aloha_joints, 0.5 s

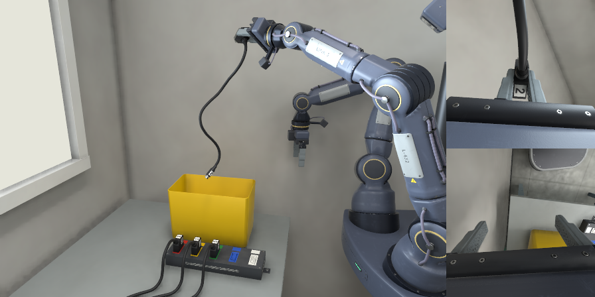R joints 15 -11 2 116 -20 71 -8, 290 -339 275, 0 0 -100, 0 100 0, 110. L joints -46 32 11 52 -25 19 -28, 512 -215 729, 65 -75 6, 60 57 57, 19. Torso joints 583. Camera 528 878 673, 5 -96 -28, -100 -5 -1
[-0.798, 0.554, 0.195, 0.913, -0.444, 0.333, -0.489, 0.17, 0.268, -0.196, 0.029, 2.031, -0.354, 1.242, -0.135, 1.00, 0.583]

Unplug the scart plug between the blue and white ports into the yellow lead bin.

[-0.987, 0.729, -0.003, 0.738, -0.521, 0.269, -0.280, 0.00, 0.268, -0.196, 0.029, 2.031, -0.353, 1.242, -0.136, 1.00, 0.584]
